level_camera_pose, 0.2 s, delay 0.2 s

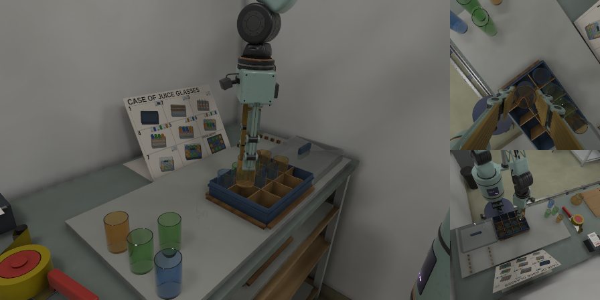R 80 341 732, 0 100 0, -9 0 100, 52. Camera 1363, 2 40 91, 100 -5 0
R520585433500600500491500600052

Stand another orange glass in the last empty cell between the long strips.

R520599433500600500491500600042
